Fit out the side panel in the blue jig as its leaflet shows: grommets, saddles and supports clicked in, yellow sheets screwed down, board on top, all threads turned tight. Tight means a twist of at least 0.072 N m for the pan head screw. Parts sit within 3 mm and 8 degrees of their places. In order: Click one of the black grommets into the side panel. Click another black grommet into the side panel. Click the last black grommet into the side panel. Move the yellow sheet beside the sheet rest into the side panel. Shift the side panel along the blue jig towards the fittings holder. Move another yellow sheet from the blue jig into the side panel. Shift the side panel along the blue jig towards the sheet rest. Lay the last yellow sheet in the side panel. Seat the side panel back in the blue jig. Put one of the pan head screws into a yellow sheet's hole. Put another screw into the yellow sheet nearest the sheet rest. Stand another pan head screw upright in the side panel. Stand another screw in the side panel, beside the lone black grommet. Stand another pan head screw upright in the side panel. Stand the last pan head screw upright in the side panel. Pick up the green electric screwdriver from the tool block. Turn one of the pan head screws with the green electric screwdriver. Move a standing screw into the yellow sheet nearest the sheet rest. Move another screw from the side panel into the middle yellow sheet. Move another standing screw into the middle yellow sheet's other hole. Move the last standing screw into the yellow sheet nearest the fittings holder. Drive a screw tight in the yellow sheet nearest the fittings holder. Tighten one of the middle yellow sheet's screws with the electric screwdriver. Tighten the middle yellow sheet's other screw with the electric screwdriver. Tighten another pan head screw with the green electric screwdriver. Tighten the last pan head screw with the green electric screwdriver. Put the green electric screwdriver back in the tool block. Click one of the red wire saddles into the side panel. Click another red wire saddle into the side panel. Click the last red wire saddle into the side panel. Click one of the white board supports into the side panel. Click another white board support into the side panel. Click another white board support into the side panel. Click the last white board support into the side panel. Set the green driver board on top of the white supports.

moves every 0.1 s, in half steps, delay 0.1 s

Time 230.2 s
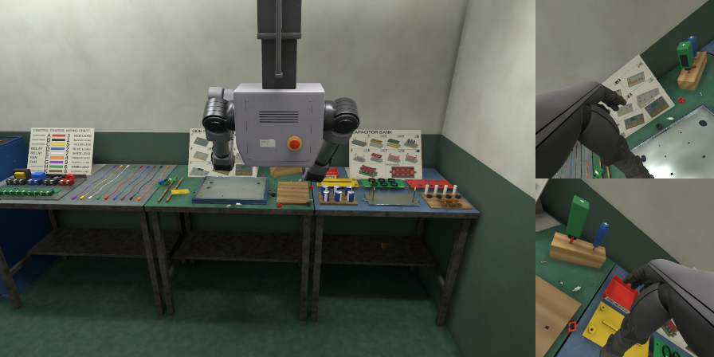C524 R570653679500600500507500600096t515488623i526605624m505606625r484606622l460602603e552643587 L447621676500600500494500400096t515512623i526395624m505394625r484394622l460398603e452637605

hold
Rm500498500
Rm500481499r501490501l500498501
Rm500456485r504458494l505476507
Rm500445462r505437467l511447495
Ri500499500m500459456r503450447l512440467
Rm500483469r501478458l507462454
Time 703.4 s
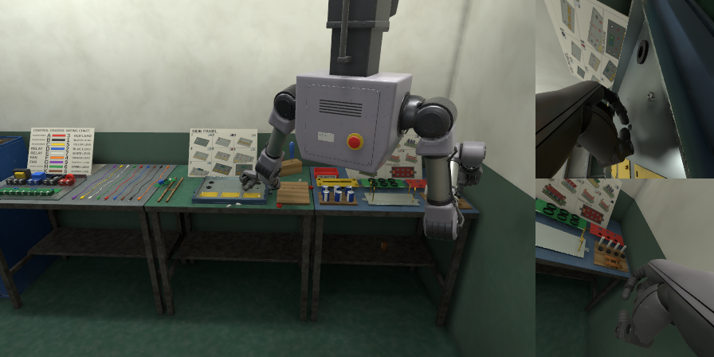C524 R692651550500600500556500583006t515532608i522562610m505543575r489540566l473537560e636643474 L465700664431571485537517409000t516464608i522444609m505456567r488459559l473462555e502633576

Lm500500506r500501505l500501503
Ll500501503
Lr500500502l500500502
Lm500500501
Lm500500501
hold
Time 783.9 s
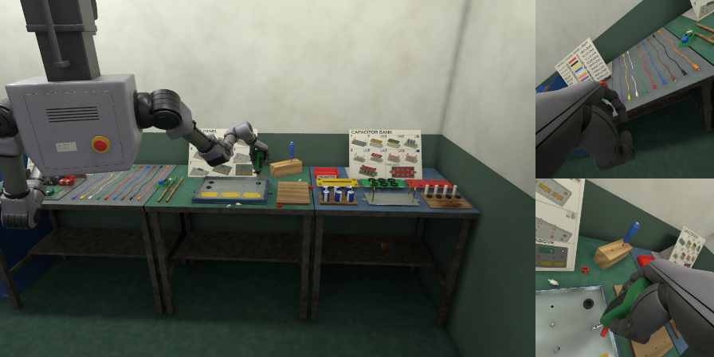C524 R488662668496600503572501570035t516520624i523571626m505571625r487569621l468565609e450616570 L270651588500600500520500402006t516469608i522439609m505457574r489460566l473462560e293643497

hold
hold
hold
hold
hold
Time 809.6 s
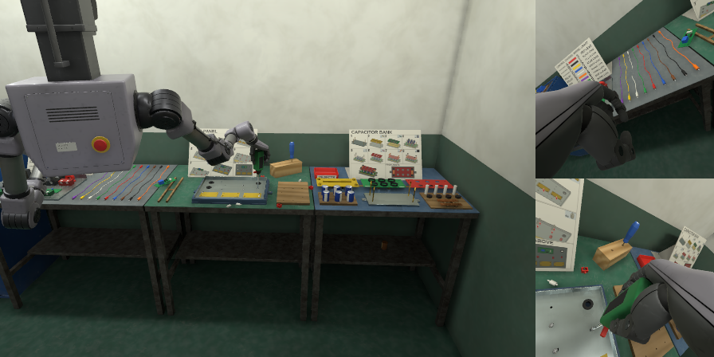C524 R488662668496600502572502570035t516520624i523571626m505571625r487569621l468565609e450615571 L271651588500600500520500402006t516469608i522439609m505457574r489460566l473462560e293643497

R501500498
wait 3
R500498500
R500496500
hold
R501494502
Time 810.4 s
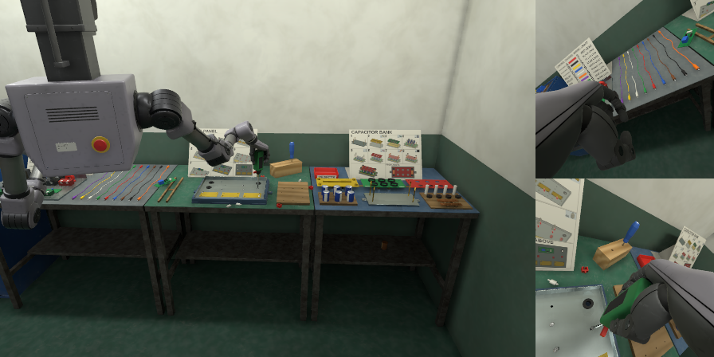C524 R488662668496600502572501569035t516520624i523571626m505571625r487569621l468565609e450616570 L270651588500600500520500402006t516469608i522439609m505457574r489460566l473462560e293643497

hold
hold
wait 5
R502498501
R500500500
R500502500
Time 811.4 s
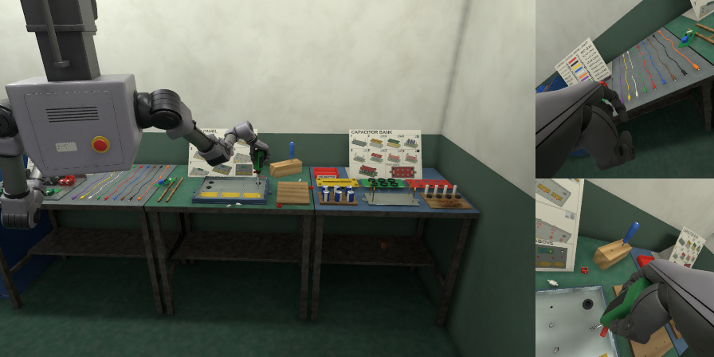C524 R488661668496600503572501570035t516520624i523571626m505571626r487569621l468565609e450615571 L270651588500600500520500402006t516469608i522439609m505457574r489460566l473462560e293643497

R500502500
R500502500
R500502500
hold
hold
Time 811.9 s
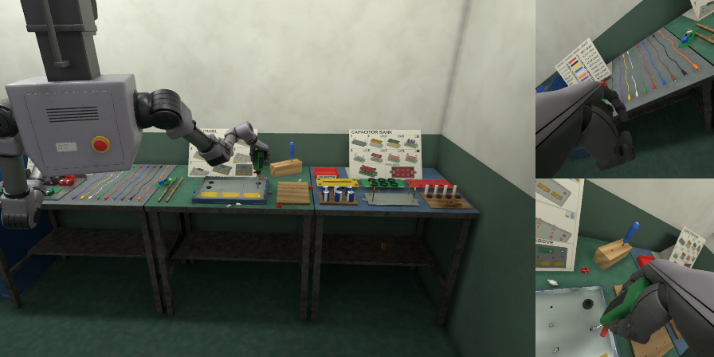C524 R488662668496600503572501570035t516520624i523571626m505571625r487569621l468565609e450616570 L271651588500600500520500402006t516469608i522439609m505457574r489460566l473462560e293643497

hold
hold
hold
hold
hold
hold
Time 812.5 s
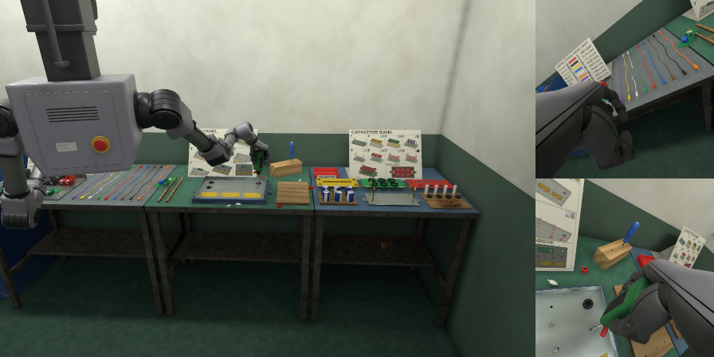C524 R488662668496600503572501570035t516520624i523571626m505571625r487569621l468565609e450616570 L271651588500600500520500402006t516469608i522439609m505457574r489460566l473462560e293643497

hold
R500500500
hold
R500498500
R500496500
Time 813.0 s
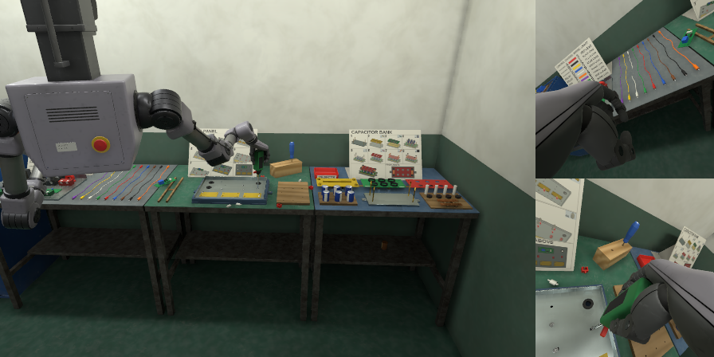C524 R488662668496600502572501570035t516520624i523571626m505571625r487569621l468565609e450616570 L271651588500600500520500402006t516469608i522439609m505457574r489460566l473462560e293643497

R502494501
hold
hold
R499496502
R498496501
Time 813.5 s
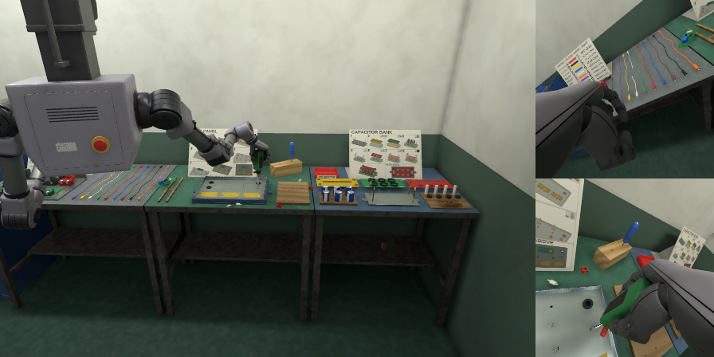C524 R488661668496600502572501570035t516520624i523571626m505571626r487569621l468565609e451616570 L270651588500600500520500402006t516469608i522439609m505457574r489460566l473462560e293643497

hold
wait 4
R500500500
R500502500
R500502500
R500502500
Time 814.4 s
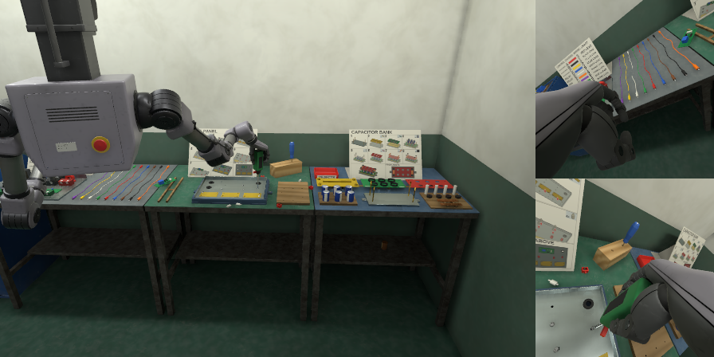C524 R488662668496600503572501570035t516520624i523571626m505571625r487569621l468565609e450616570 L270651588500600500520500402006t516469608i522439609m505457574r489460566l473462560e293643497

hold
hold
hold
R500502500
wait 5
R501500498
hold
hold
R500498500
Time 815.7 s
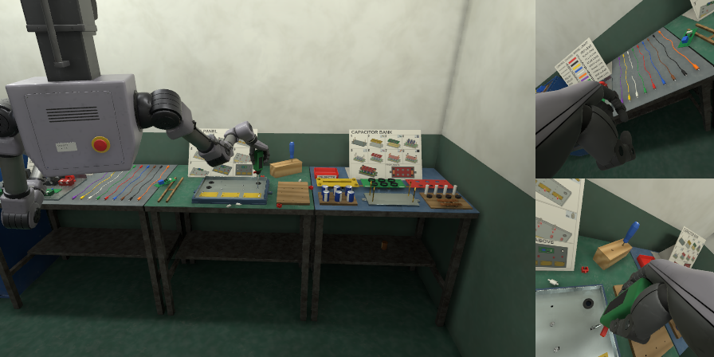C524 R488662668496600503572501570035t516520624i523571626m505571625r487569621l468565609e450616570 L271651588500600500520500402006t516469608i522439609m505457574r489460566l473462560e293643497

R500496500
hold
R499494502
hold
R499496504
R497498503
hold
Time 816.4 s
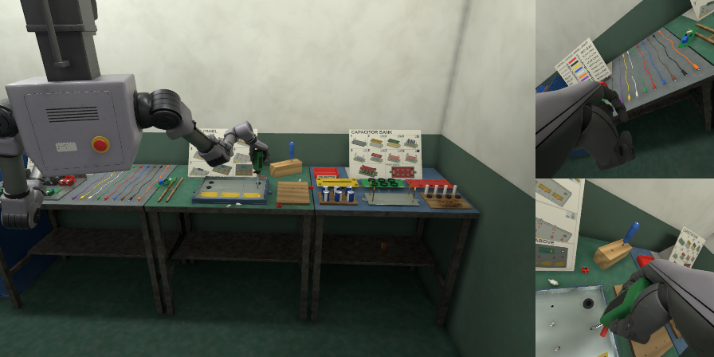C524 R487661668496600503572501569035t516520624i523571626m505571625r487569621l468565609e450616570 L270651588500600500520500402006t516469608i522439609m505457574r489460566l473462560e293643497

hold
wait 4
R500500500
R500502500
R499502502
R499502502
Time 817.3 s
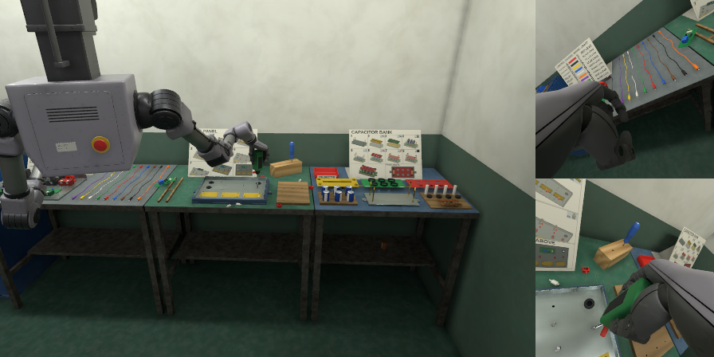C524 R487662668496600503572501570035t516520624i523571626m505571625r487569621l468565609e450616570 L270651588500600500520500402006t516469608i522439609m505457574r489460566l473462560e293643497

R500504500
hold
R501502498
hold
hold
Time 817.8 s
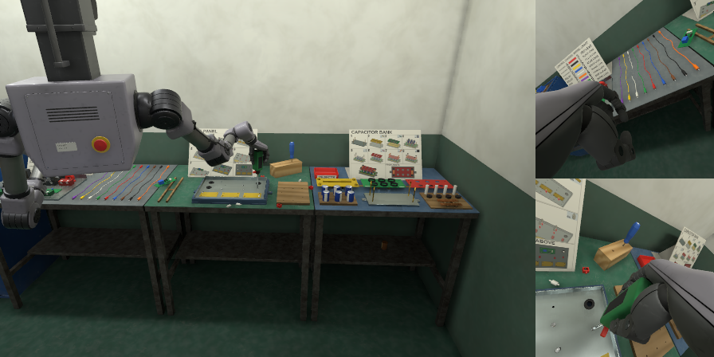C524 R487662668496600503572501570035t516520624i523571626m505571625r487569621l468565609e450616571 L271651588500600500520500402006t516469608i522439609m505457574r489460566l473462560e293643497

hold
R500500500
hold
hold
hold
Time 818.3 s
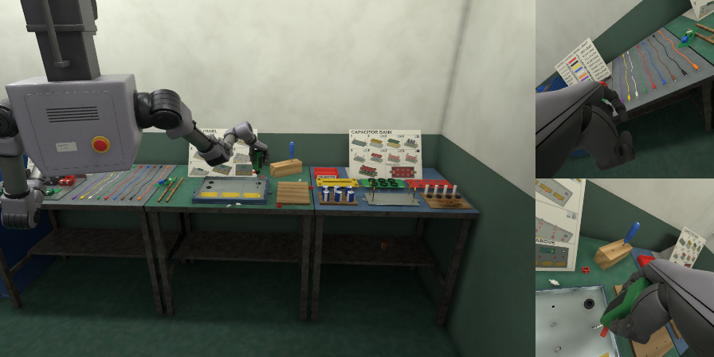C524 R487662668496600502572501570035t516520624i523571626m505571625r487569621l468565609e450616571 L271651588500600500520500402006t516469608i522439609m505457574r489460566l473462560e293643497

hold
R500498500
R500496500
hold
R499494502
R501494502
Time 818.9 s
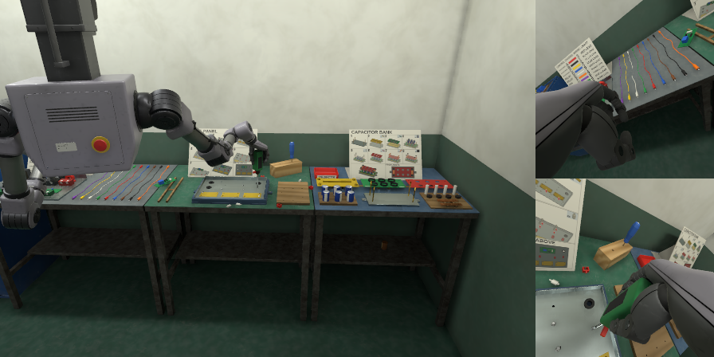C524 R487662668496600502572501570035t516520624i523571626m505571625r487569621l468565609e450616570 L270651588500600500520500402006t516469608i522439609m505457574r489460566l473462560e293643497

R501496502
hold
hold
hold
hold
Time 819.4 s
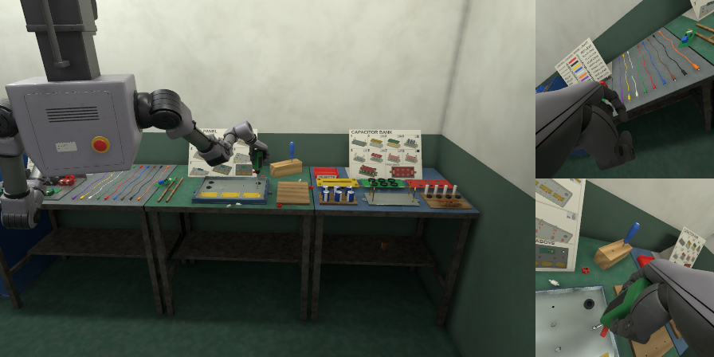C524 R487661668496600503572501569035t516520624i523571626m505571625r487569621l468565609e450616571 L270651588500600500520500402006t516469608i522439609m505457574r489460566l473462560e293643497

hold
R501498502
R501500502
R499502502
hold
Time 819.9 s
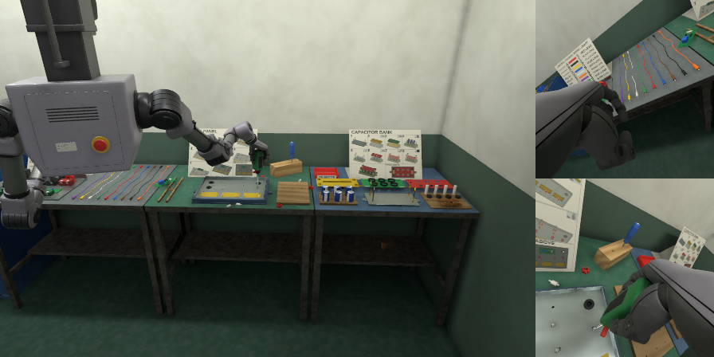C524 R487662668496600503572501570035t516520624i523571626m505571625r487569621l468565609e450616571 L270651588500600500520500402006t516469608i522439609m505457574r489460566l473462560e293643497

R499502502
hold
hold
hold
hold
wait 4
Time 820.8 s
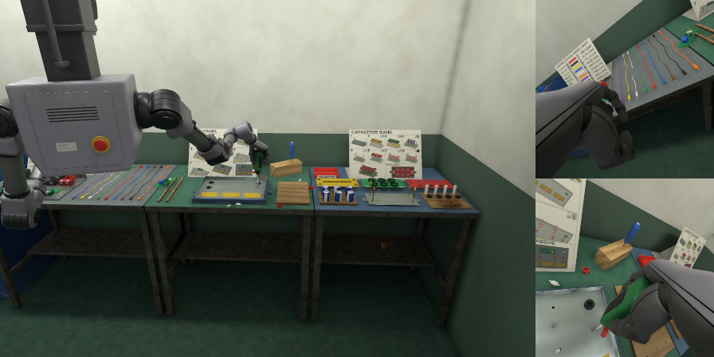C524 R487662669496600502572501570035t516520624i523571626m505571625r487569621l468565609e450615571 L271651588500600500520500402006t516469608i522439609m505457574r489460566l473462560e293643497

hold
R500500500
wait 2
R500498500
R500496500
R500494500
hold
R503494503
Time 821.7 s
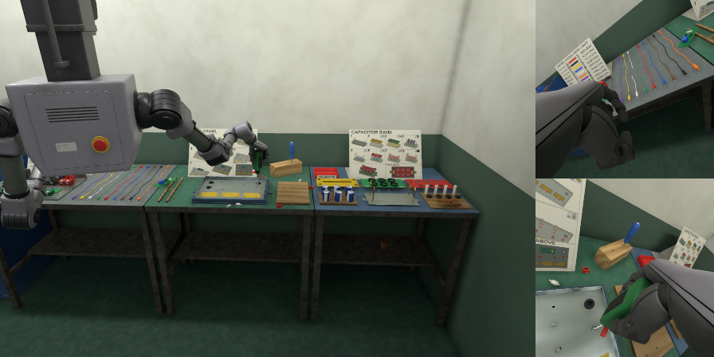C524 R487661668496600502572501569035t516520624i523571626m505571625r487569621l468565609e450616571 L270651588500600500520500402006t516469608i522439609m505457574r489460566l473462560e293643497

hold
R503496503
hold
hold
hold
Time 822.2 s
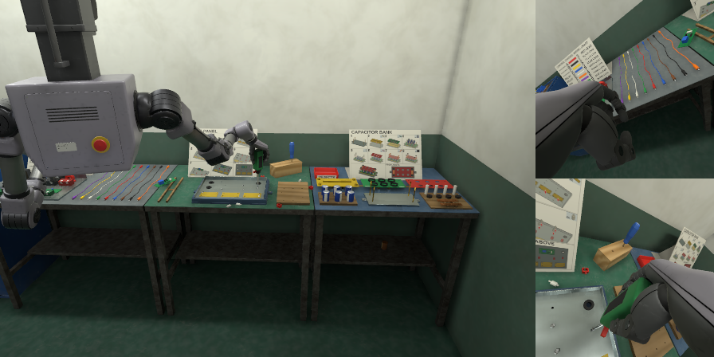C524 R488661669496600502572501570035t516520624i523571626m505571625r487569621l468565609e450615571 L270651588500600500520500402006t516469608i522439609m505457574r489460566l473462560e293643497

hold
R501498502
R499500502
R499502502
hold
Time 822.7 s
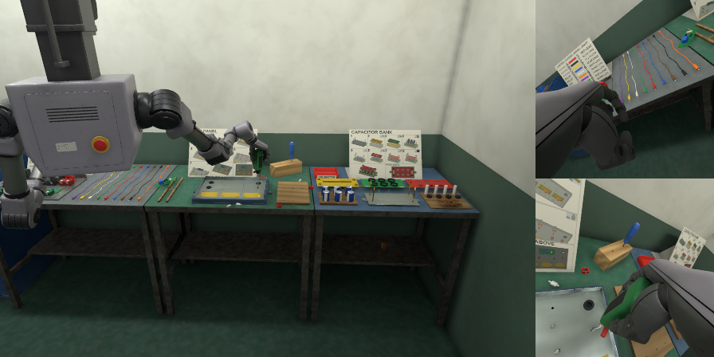C524 R487661669496600502572501570035t516520624i523571626m505571625r487569621l468565609e450615571 L270651588500600500520500402006t516469608i522439609m505457574r489460566l473462560e293643497

R500502500
R500502500
hold
hold
R500502500
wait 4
R500500500
hold
hold
R500500500
R500498500
R500496500
R500494500
